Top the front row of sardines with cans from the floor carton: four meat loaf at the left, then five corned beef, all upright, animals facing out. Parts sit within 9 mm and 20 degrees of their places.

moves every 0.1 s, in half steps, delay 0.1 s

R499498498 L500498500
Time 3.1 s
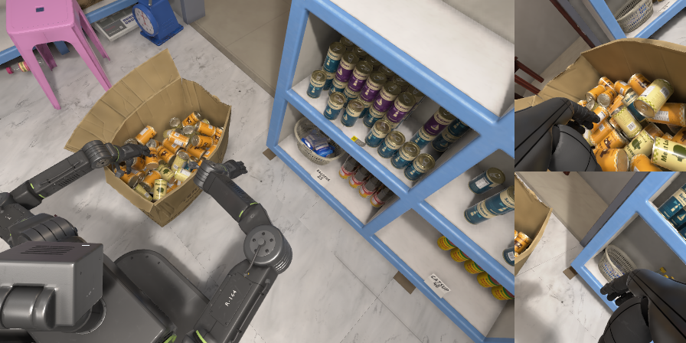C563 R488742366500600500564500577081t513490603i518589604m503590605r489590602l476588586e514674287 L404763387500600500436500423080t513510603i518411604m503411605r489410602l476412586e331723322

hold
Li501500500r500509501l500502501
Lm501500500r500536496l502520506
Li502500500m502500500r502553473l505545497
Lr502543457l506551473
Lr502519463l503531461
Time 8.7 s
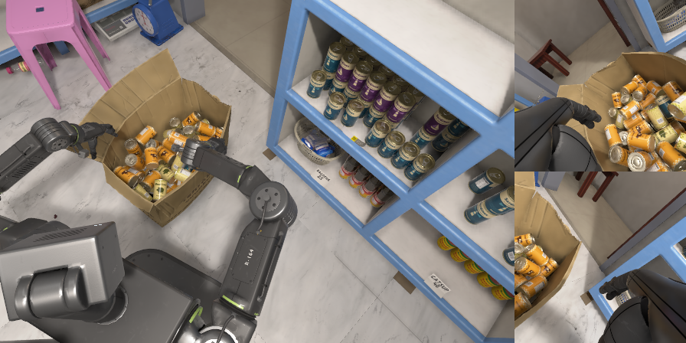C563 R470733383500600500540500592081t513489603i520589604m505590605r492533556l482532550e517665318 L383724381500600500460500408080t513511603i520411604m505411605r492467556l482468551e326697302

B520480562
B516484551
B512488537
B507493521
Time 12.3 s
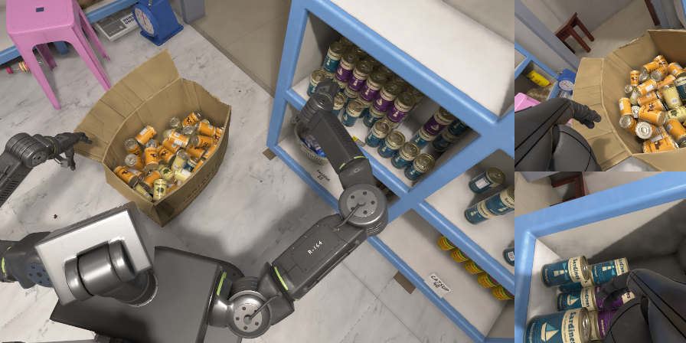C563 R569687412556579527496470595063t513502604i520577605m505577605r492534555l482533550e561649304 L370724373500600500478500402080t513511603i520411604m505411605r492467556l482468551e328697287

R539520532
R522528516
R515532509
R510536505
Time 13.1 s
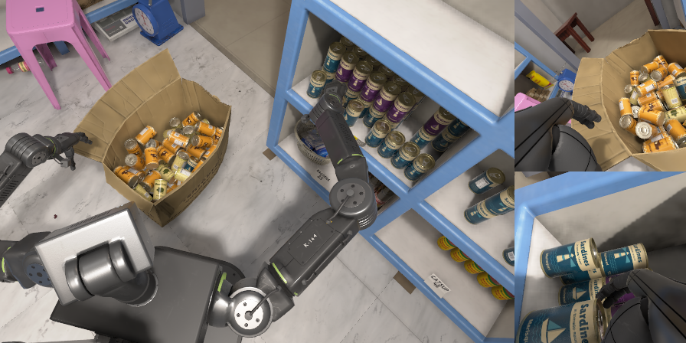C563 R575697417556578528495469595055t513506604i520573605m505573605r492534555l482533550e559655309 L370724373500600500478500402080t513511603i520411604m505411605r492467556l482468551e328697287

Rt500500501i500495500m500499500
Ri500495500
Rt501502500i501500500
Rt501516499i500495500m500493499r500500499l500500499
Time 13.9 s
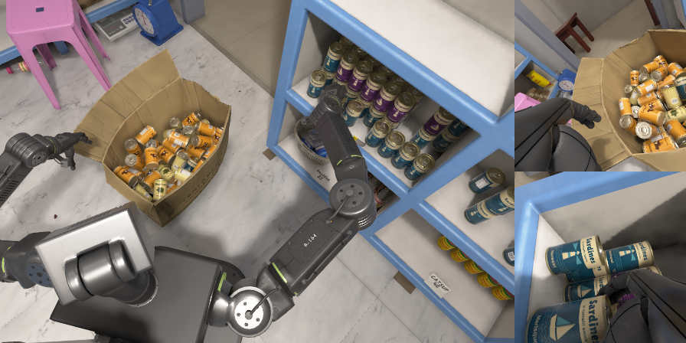C563 R576698417556578528495469595049t512509605i520569605m505571605r492534553l483533548e560656309 L370724373500600500478500402080t513511603i520411604m505411605r492467556l482468551e328697287

R501498502m500481495r500500498
R505496508r500500498l500500498
R510496515
R512498523t504536490r500500498l500500498
R512500523
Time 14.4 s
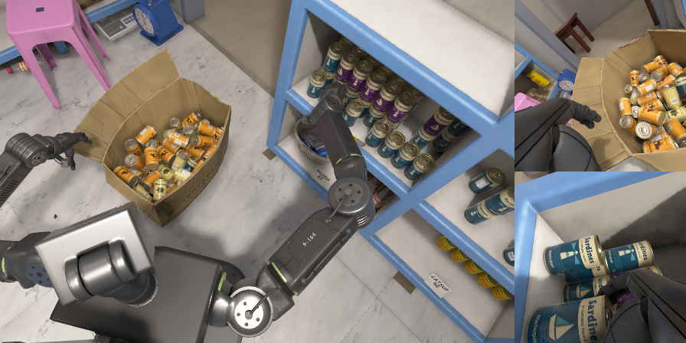C563 R576698419556578528495469595049t512509605i521569605m505571605r492534551l482533546e558657311 L370724373500600500478500402080t513511603i520411604m505411605r492467556l482468551e328697287

R511500517
Rt503528494i498486498m499486497r500501499
Rt501510500i499495500m500495500r500501500
Rt500499500i500501500m500501500r500500501
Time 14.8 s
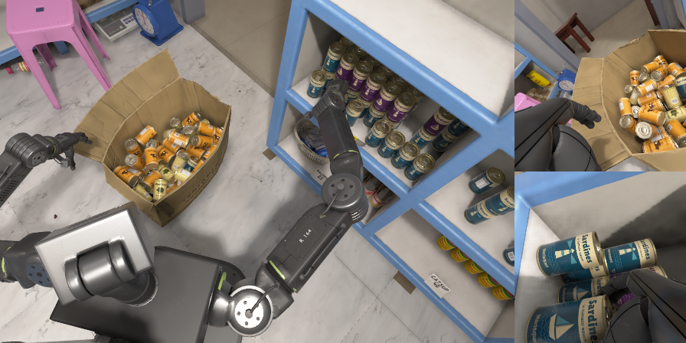C563 R578698422555578528495469595049t512508605i520569605m505571605r492534549l482533544e556658313 L370724373500600500478500402080t513511603i520411604m505411605r492467556l482468551e328697287

Rt500499500i500501500
Rt500499500i500502500m500502500
Rt500499500i500502500m500502500
Rt500494500i500505500m500505500r500500501l500500501
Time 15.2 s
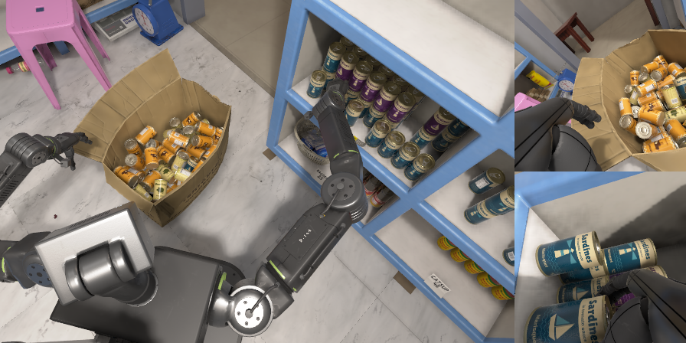C563 R578698422556578528495469595054t512505605i521571605m505573605r492534550l482533544e556658313 L370724373500600500478500402080t513511603i520411604m505411605r492467556l482468551e328697287

R499498498t500494500i500507500m500507500r500500502l500500502
Rt500496500i499505500m500505500l500499503
Ri499501500m500501500r500500502l500500502
Rt500501500m500498500l500501503
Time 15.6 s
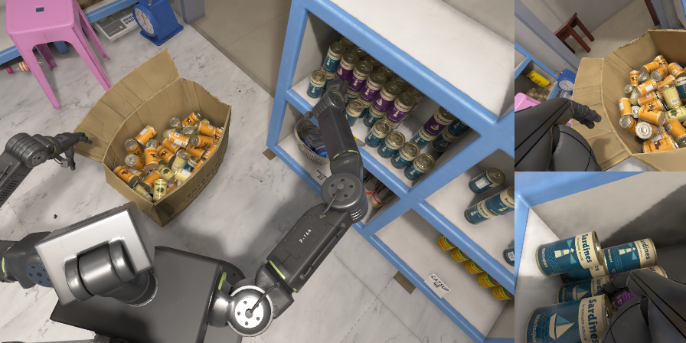C563 R578698422556578528495469595066t512500605i520578605m505580605r492534552l482532547e556658313 L370724373500600500478500402080t513511603i520411604m505411605r492467556l482468551e328697287

Rr500500502l500501503
Rl500500502
Rr500500502
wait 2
R501496497
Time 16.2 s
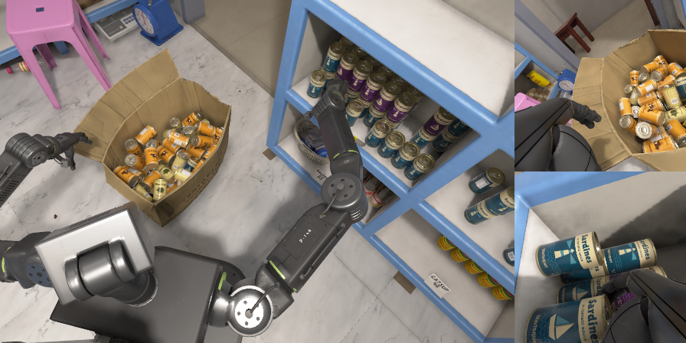C563 R578698422556578528495469595064t512501605i520577605m505578606r492534555l482533550e556658313 L370724373500600500478500402080t513511603i520411604m505411605r492467556l482468551e328697287

R498484497
R494472494
R491458494
R487450491
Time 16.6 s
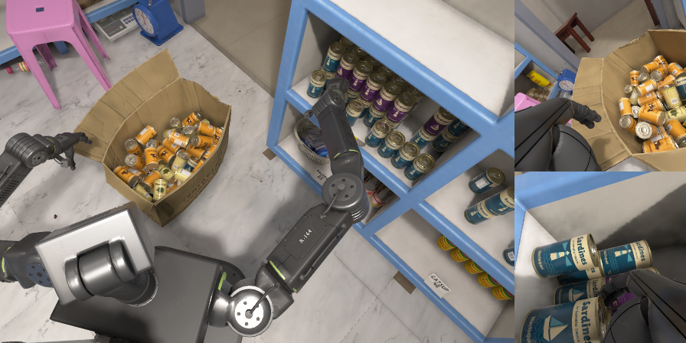C563 R577695421556578528495469595064t512501605i520577605m505578606r492534555l482533550e556656312 L370724373500600500478500402080t513511603i520411604m505411605r492467556l482468551e328697287

R476452482
R462456467e510460472
R440472443
R418484424
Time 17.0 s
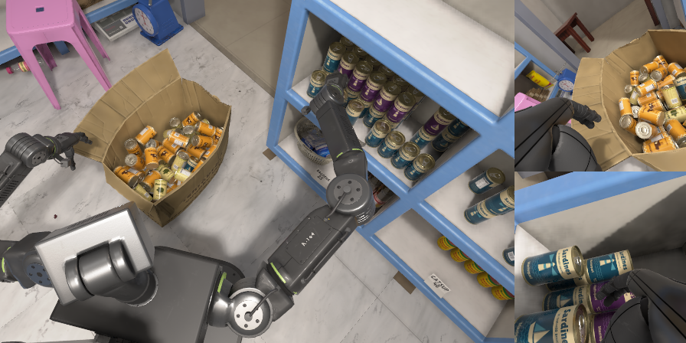C563 R571687417556578529495469595064t512501605i520577605m505578606r492534555l482533550e558650308 L370724373500600500478500402080t513511603i520411604m505411605r492467556l482468551e328697287

R393496400
R381498389
R409500411
R452500450
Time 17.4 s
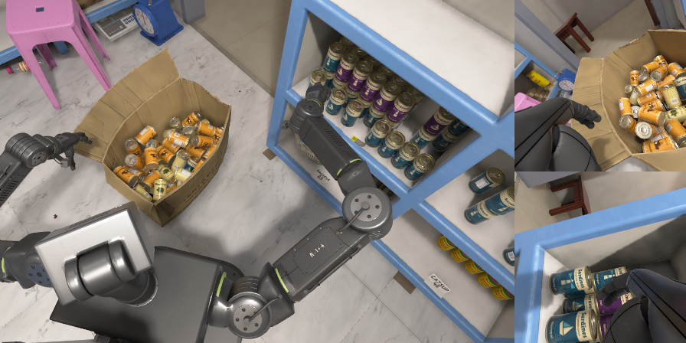C563 R553687400556578529495468595064t512501605i520577605m505578606r492534555l482533550e563645298 L370724373500600500478500402080t513511603i520411604m505411605r492467556l482468551e328697287

R484500482
hold
hold
hold
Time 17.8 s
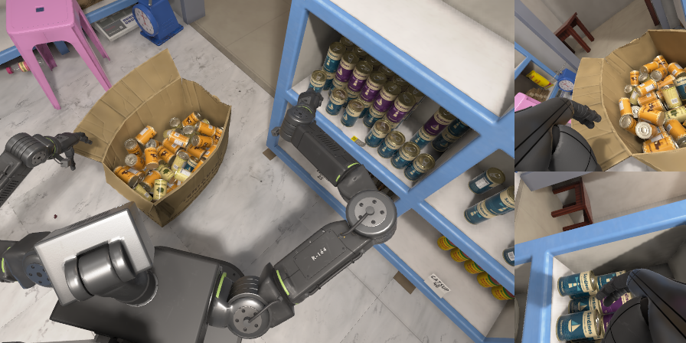C563 R551687398556578528495469595064t512501605i520577605m505578606r492534555l482533550e564645298 L370724373500600500478500402080t513511603i520411604m505411605r492467556l482468551e328697287

hold
R524500475500504496500
R550502449499508491500e535522458
R578502422500512488500e551532432
R591502408500514486500
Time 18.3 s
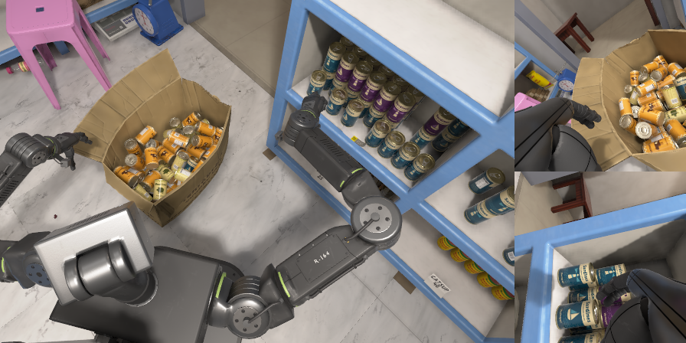C563 R558687391560576526497469595064t512501605i520577605m505578606r492534555l482533550e568647292 L370724373500600500478500402080t513511603i520411604m505411605r492467556l482468551e328697287

R600500400499516484500
R599500399499516484500
R592500406500516486500
R577502417500514488500e530550421
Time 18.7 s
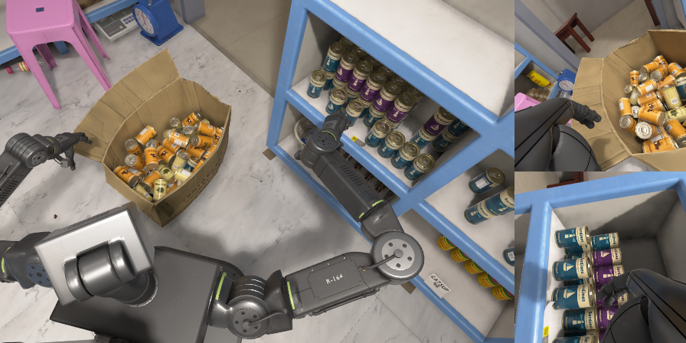C563 R575687375568570521503469595064t512501605i520577605m505578606r492534555l482533550e577654275 L370724373500600500478500402080t513511603i520411604m505411605r492467556l482468551e328697287

R553500445499510491500e520542447
Re510524475
hold
hold
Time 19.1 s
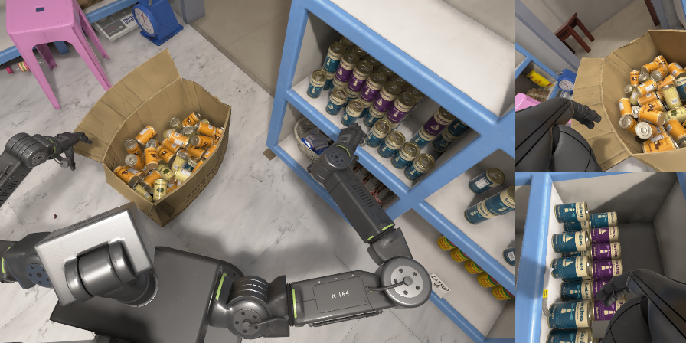C563 R581687368571568518505469595064t512501605i520577605m505578606r492534555l482533550e579659268 L370724373500600500478500402080t513511603i520411604m505411605r492467556l482468551e328697287

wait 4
R501498497
hold
hold
hold
R534498531
R568498561
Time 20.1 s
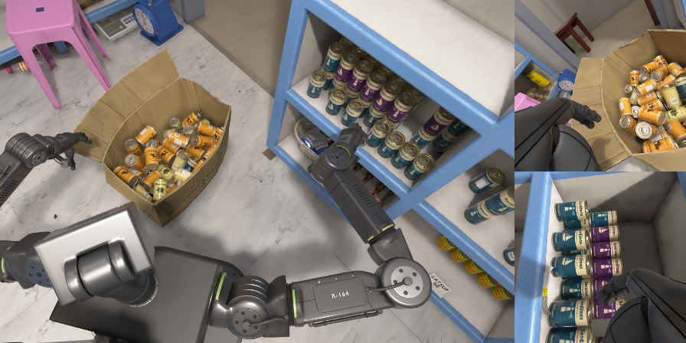C563 R582687368572568518506469595064t512501605i520577605m505578606r492534555l482533550e579659269 L370724373500600500478500402080t513511603i520411604m505411605r492467556l482468551e328697287

R591500582
R593500585
R586500578502498499500
R576502567
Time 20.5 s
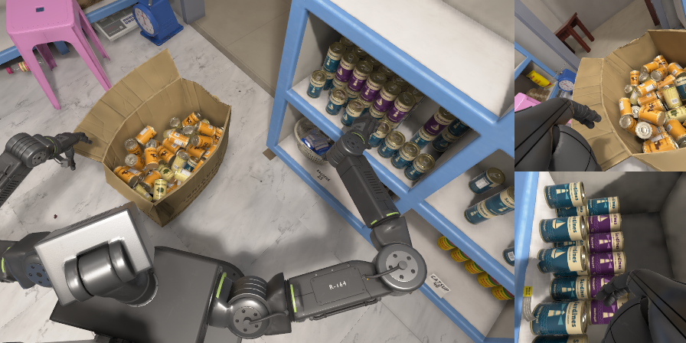C563 R596687381571568517506470595064t512501605i520577605m505578606r492534555l482533550e576657279 L370724373500600500478500402080t513511603i520411604m505411605r492467556l482468551e328697287

R558510550
R540518533
R525526517
R516532506e496504512
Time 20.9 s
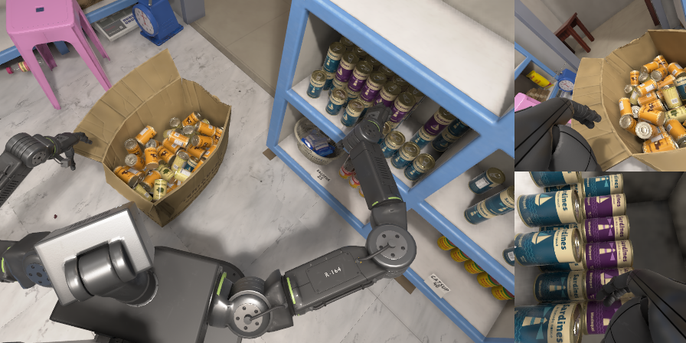C563 R606689390571568518505470595064t512501605i520577605m505578606r492534555l482533550e575657285 L370724373500600500478500402080t513511603i520411604m505411605r492467556l482468551e328697287

R511534502e498508508
R510536501t500502500i500498500m500498500
R507534500t500504500i500495500m500495500
R507528500
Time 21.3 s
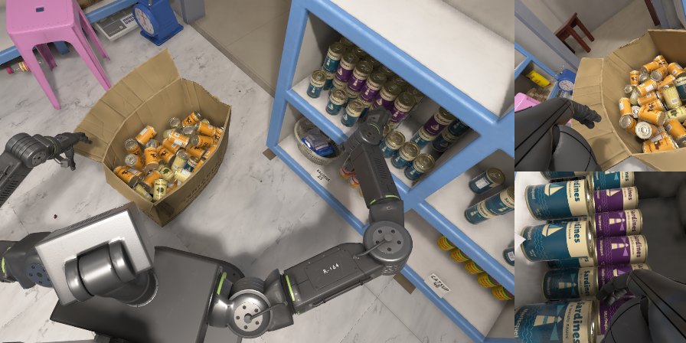C563 R608695391572568518505469595062t512502605i520576605m505577606r492534555l482533550e574659286 L370724373500600500478500402080t513511603i520411604m505411605r492467556l482468551e328697287

R504518500t500504500i500495500m500495500
Rt500504500i500495500m500495500
Rt500499500i500495500m500499500
Ri500499500
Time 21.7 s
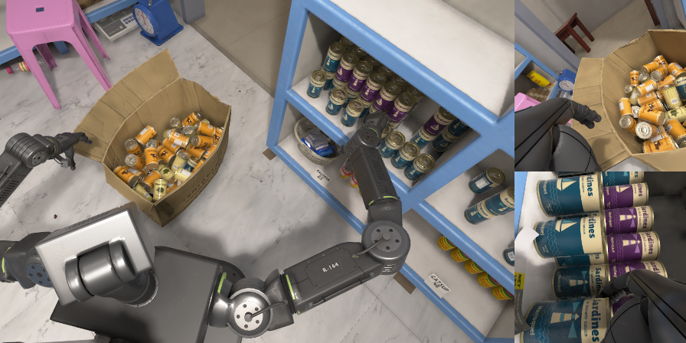C563 R608698391572567518505469595054t512504605i520569605m505572606r492534555l482533550e574660287 L370724373500600500478500402080t513511603i520411604m505411605r492467556l482468551e328697287

Rt501513500i500495500m500494499l500500499
Rt502527496i499488498m500487497r500500498l500500498
Rt503536492i499483497m500482495l501500498
Rr500500497l501501498
Rt504535491i498481496m499481495l501501498
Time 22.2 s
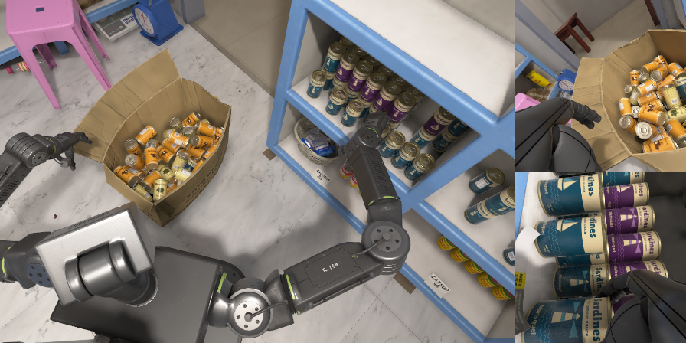C563 R608699391572568518505469595049t511508605i521568605m505571605r492534552l483533547e574660287 L370724373500600500478500402080t513511603i520411604m505411605r492467556l482468551e328697287

R497498499r500500498l500500498
R491498504t505535491r500500498l500500498
R481498507
R483498506i498482497m500482496r499500498l500500498
Rt504528495i499486498m500487497r500500498l500500499
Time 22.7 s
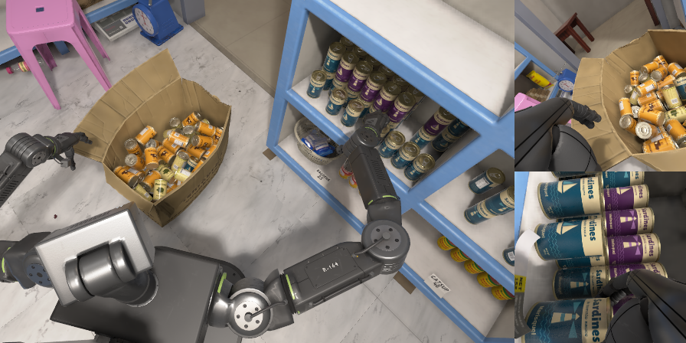C563 R606698391572567518505469595049t511507604i520568605m504569605r492534550l482533545e574660288 L370724373500600500478500402080t513511603i520411604m505411605r492467556l482468551e328697287

Rt501510500i500495500m500495500r501500500
Rt500499500i500501500m500501500r500500501l500500501
Rt500499500m500501500
Rt500499500i500502500m500502500
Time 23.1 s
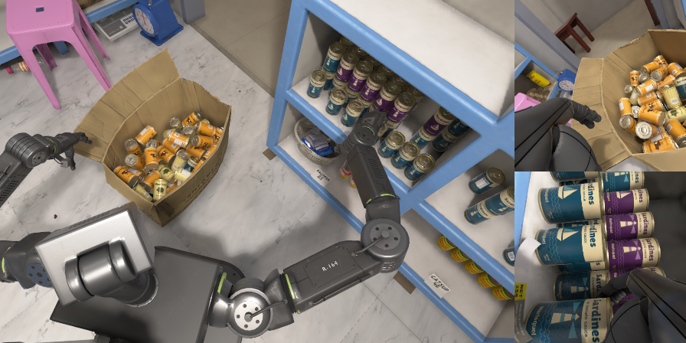C563 R606698392572567518505469595052t511505605i520569605m504571605r492534550l482533545e574660288 L370724373500600500478500402080t513511603i520411604m505411605r492467556l482468551e328697287

Rt500499500i500502500m500502500
Rt501495500i500506500m500505500r500500501l500500501
Ri500507500m501508499r500500503l500500503
Rt501497500m501507499
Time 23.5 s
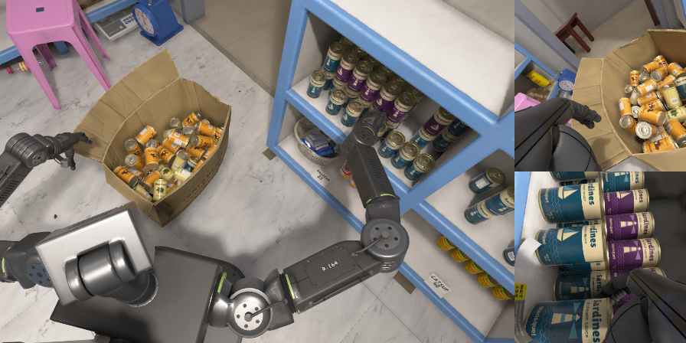C563 R606698392572567518505469595060t511502605i520574605m504575605r492533551l482533546e574660288 L370724373500600500478500402080t513511603i520411604m505411605r492467556l482468551e328697287

Rt501500500m501502500r500501503l500500503
Rm500498500r500500502
R500498500t501501500r500500502
Rm500498500
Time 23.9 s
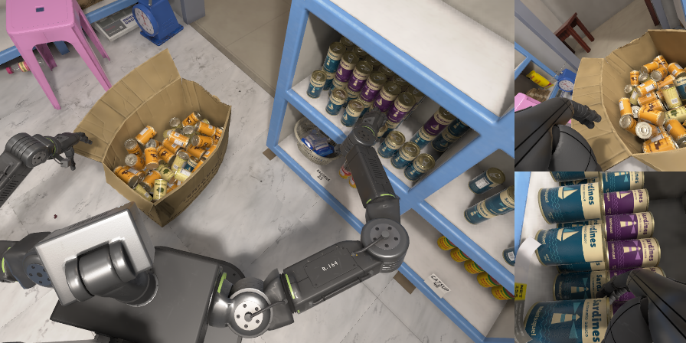C563 R606698392572567518505469595064t512501605i520577605m505578605r492534555l482533549e574660288 L370724373500600500478500402080t513511603i520411604m505411605r492467556l482468551e328697287

Rl500500501
R499498498
hold
R499496498
R496484498
R493472497
R491458497
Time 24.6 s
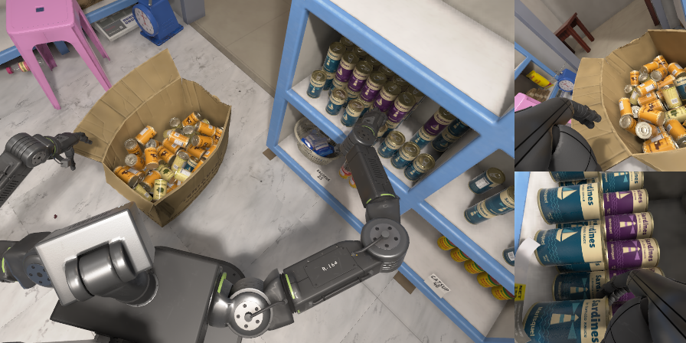C563 R605697392572568518505469595063t512501605i520577605m505577605r492534555l482533550e574659287 L370724373500600500478500402080t513511603i520411604m505411605r492467556l482468551e328697287

R487452494
R475450483
R462456470
R439470446
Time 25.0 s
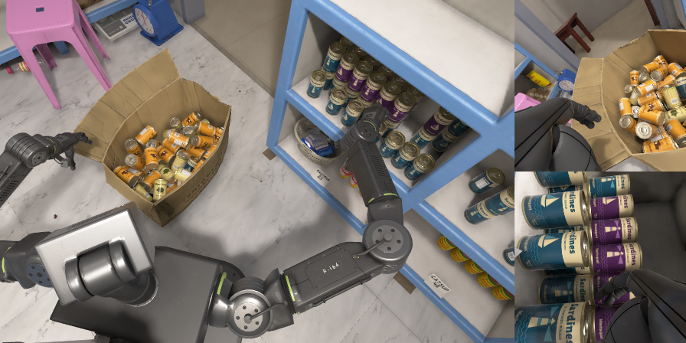C563 R602689390572567518505469595063t512501605i520577605m505577605r492534555l482533550e574656284 L370724373500600500478500402080t513511603i520411604m505411605r492467556l482468551e328697287

R418486424
R393496400
R381498389e518510432
R409500413
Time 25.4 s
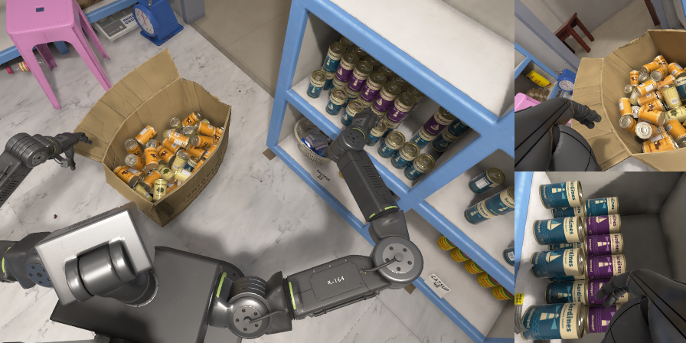C563 R588687377572567519505469595063t512501605i520577605m505577605r492534555l482533550e578658273 L370724373500600500478500402080t513511603i520411604m505411605r492467556l482468551e328697287

R450500451
hold
hold
hold
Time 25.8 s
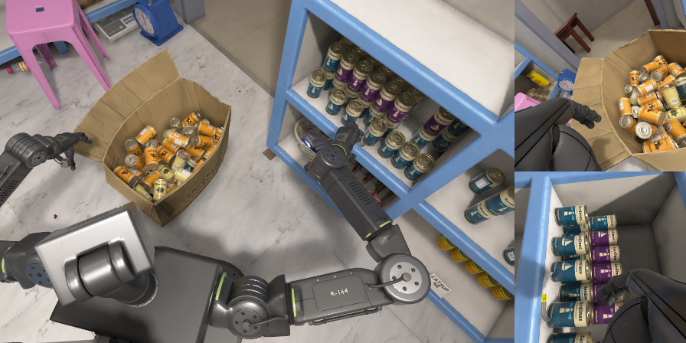C563 R579687369572567518505469595063t513501605i520577605m505577605r492534555l482533550e578658270 L370724373500600500478500402080t513511603i520411604m505411605r492467556l482468551e328697288

hold
R474498533500488519500
R448498567499476536500
R425494591500468552500
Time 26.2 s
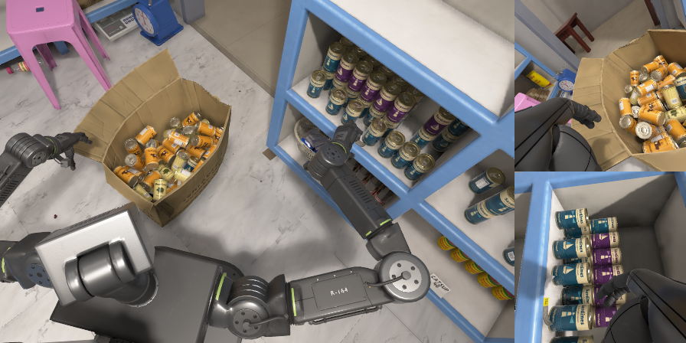C563 R575687374565573522502470595063t513501605i520577605m505577605r492534555l482533550e578657273 L370724373500600500478500402080t513511603i520411604m505411605r492467556l482468551e328697287

R422492590500466552500
R442490566502476539500
R469494534502486522500
hold
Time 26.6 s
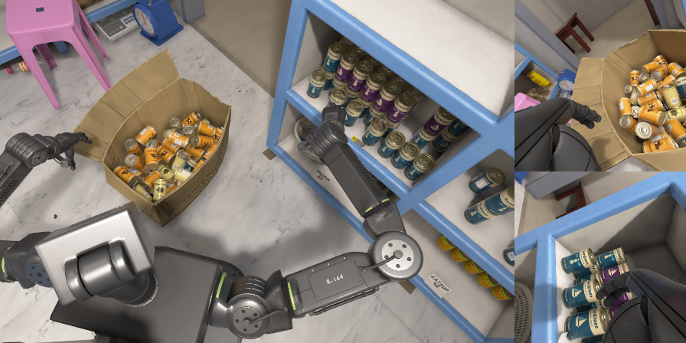C563 R564687386542586529496470595063t513501605i520577605m505577605r492534555l482533550e575653281 L370724373500600500478500402080t513511603i520411604m505411605r492467556l482468551e328697287

hold
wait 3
R499500498
hold
hold
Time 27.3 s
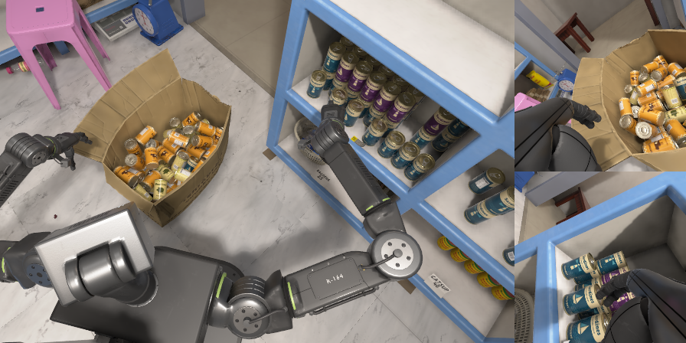C563 R564687386540586530495469595063t513501605i520577605m505577605r492534555l482533550e575654281 L370724373500600500478500402080t513511603i520411604m505411605r492467556l482468551e328697287

hold
R534500531
R568500561
R591502582e476492558
R594500584
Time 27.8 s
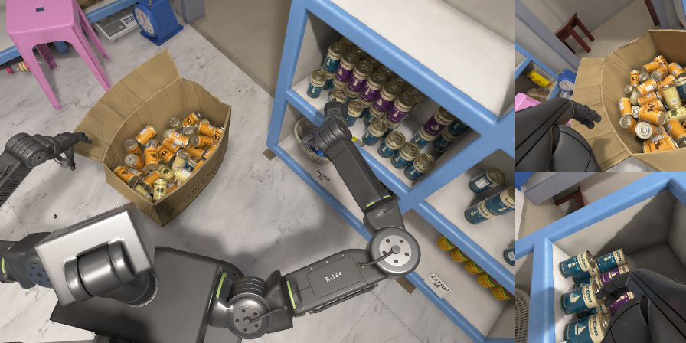C563 R570687393540587530495470595063t513501605i520577605m505577605r492534555l482533550e573653286 L370724373500600500478500402080t513511603i520411604m505411605r492467556l482468551e328697287

R587498577
R578500569
R557508551
R540516536
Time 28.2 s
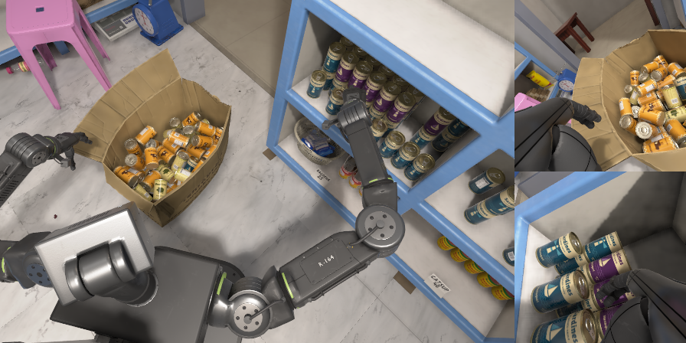C563 R585688406540587529495470595063t513501605i520577605m505577605r492534555l482533550e568654297 L370724373500600500478500402080t513511603i520411604m505411605r492467556l482468551e328697287

R525526520
R516532511
R510536505
R508534505t500503500i499496500m500497500
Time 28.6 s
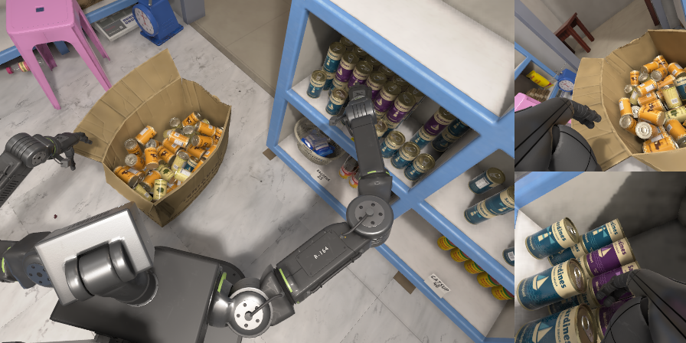C563 R589692409540587530495470595063t513501605i520577605m505577605r492534555l482533550e567657300 L370724373500600500478500402080t513511603i520411604m505411605r492467556l482468551e328697287

R507532503t500505500i499494500m500495500
R507528503i500494500m500495500
Rt500505500i500494500m500495500
R503508501t500504500i500495500m500501500
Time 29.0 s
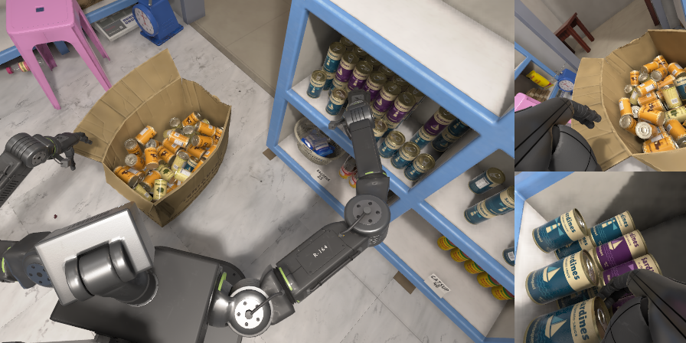C563 R590698410540586530495469595054t513505605i520572605m505573605r492534555l482533550e567659301 L370724373500600500478500402080t513511603i520411604m505411605r492467556l482468551e328697287

Rt500506500i500497500m500498500
Rt501519498i499491500m500491499r500500498l501500498
Rt502532494i499485498m500484497
Rt503535492i498482497m500484496r500500497
Rt504536491i498480497m500482496l500500498
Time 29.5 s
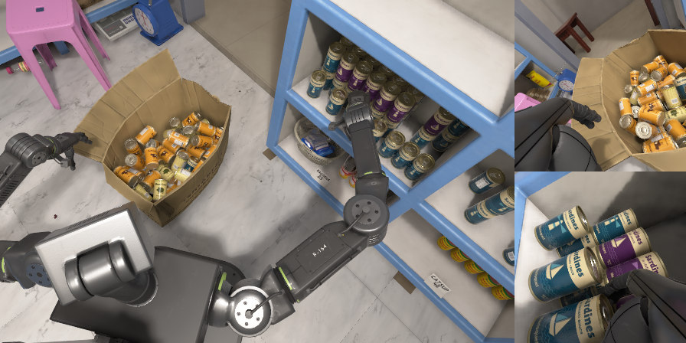C563 R590698410540587530495469595050t512508604i520570605m505571605r492534554l482533548e567660301 L370724373500600500478500402080t513511603i520411604m505411605r492467556l482468551e328697287

Rr500500498
Rr500500498l500500498
R501500497r500500498l500500498
R504500488
R506500480r500500498l500501498
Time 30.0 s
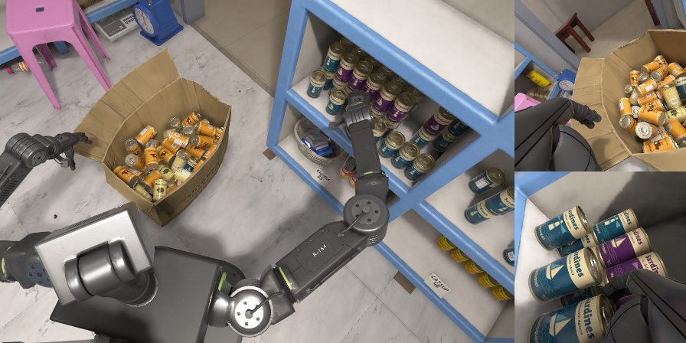C563 R590698410540587530495470595049t512508605i520569605m505570605r492534550l482533546e567659301 L370724373500600500478500402080t513511603i520411604m505411605r492467556l482468551e328697287

R507502481
Rt503528494i498485498m500487497l500500499
Rt501510500i499495500m500495500r500500501l500499500
R502500496t500499500i500501500m500501500l500499501
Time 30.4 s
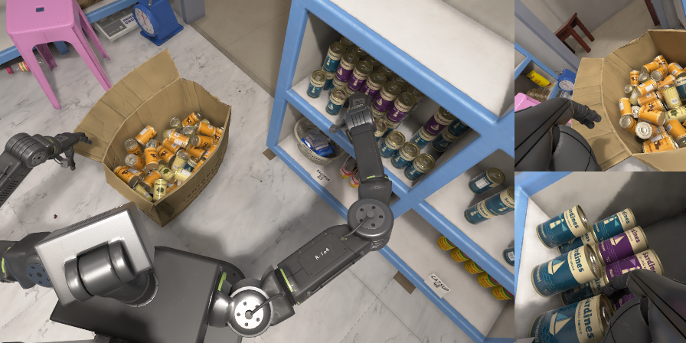C563 R591698408540586530495469595049t512508605i520570605m505571605r492534549l482534544e568659299 L370724373500600500478500402080t513511603i520411604m505411605r492467556l482468551e328697287

Rt500499500i500501500m500501500
Rt500498500i500501500m500501500
Rt500498500i500502500m500502500
Rt500494500i500505500m500505500r500500501l500500501
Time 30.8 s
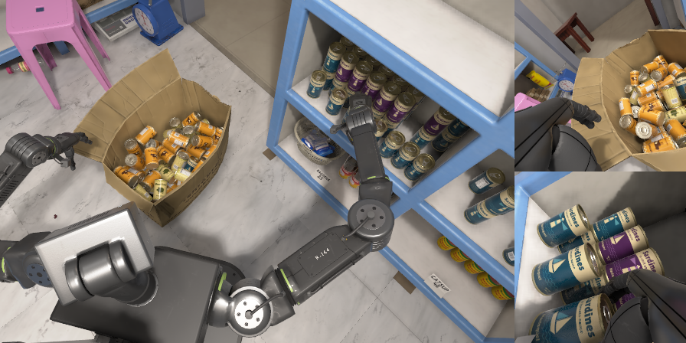C563 R591698408540586530495469595054t512506605i520572605m505573606r492534550l482533545e568659298 L370724373500600500478500402080t513511603i520411604m505411605r492467556l482468551e328697287

Rt500493500i500508500m500507500r500500502l500500502
Rt500496500i499505500l500500503
Rt500499500i499501500m500501500r500500502
Rt500501500i500498500m500498500
